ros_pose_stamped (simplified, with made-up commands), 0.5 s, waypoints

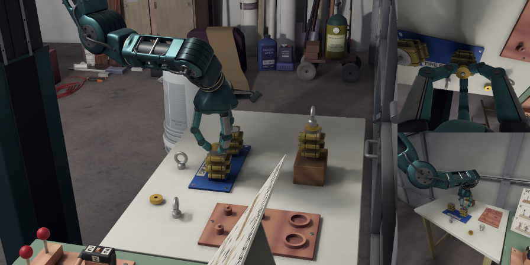R 523 17 93, 0 -1 -100, -10 -100 1, 23, tips 0 -21 152, 17 10 152, -17 10 152. Base. Camera 1071 -977 647, -47 78 -42, 87 49 -5
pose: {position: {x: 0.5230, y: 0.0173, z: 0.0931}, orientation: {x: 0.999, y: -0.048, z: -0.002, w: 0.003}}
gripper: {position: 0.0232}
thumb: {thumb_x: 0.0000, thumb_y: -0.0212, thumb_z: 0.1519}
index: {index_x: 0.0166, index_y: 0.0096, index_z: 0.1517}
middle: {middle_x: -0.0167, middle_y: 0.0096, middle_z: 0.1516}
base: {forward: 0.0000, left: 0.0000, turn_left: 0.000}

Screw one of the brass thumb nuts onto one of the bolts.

pose: {position: {x: 0.5225, y: 0.0177, z: 0.0930}, orientation: {x: 0.827, y: -0.563, z: -0.001, w: 0.001}}
gripper: {position: 0.0082}
thumb: {thumb_x: 0.0000, thumb_y: -0.0102, thumb_z: 0.1469}
index: {index_x: 0.0066, index_y: 0.0006, index_z: 0.1457}
middle: {middle_x: -0.0067, middle_y: 0.0016, middle_z: 0.1455}
base: {forward: 0.0003, left: 0.0000, turn_left: 0.001}
